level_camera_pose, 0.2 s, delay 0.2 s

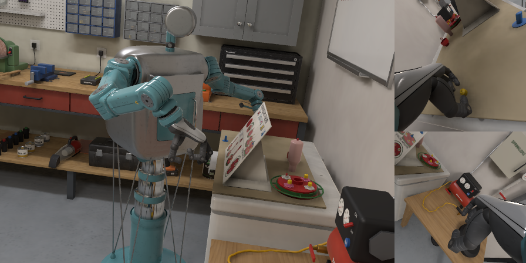R 21 421 1051, 0 100 0, 99 0 11, 26, tips 16 18 107, 16 75 108, 6 44 74. L 408 665 2202, -1 100 0, -40 -1 92, 18, tips 17 -23 107, 17 -70 108, 6 -43 74. Base. Camera 682, 3 29 96, 99 -10 0
R505605513500600500599500511026t500500500i500500500m500500500 L602666800499600500460499592018t500500500i500500500m500500500 B500500500

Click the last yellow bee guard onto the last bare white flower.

L602668800500600500460499592018m499500500
